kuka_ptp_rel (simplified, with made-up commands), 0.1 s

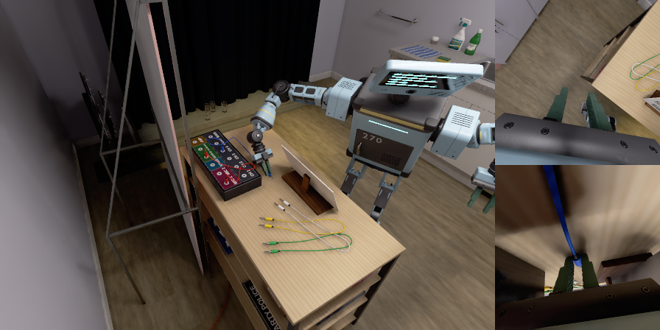R joints 20 87 -28 94 -47 51 -91, 392 -461 16, 23 60 -76, -93 36 0, 13. L joints 6 121 33 111 114 -79 36, 449 373 355, 26 0 -97, 0 -100 0, 33. Torso joints 444. Base. Camera 1395 109 1086, -61 -43 -66, -58 82 0

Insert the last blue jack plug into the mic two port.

R: PTP_REL {A1 -0.24, A2 1.17, A3 0.08, A4 0.68, A5 1.06, A6 -0.27, A7 -0.08}
R: GRIP(0.0)
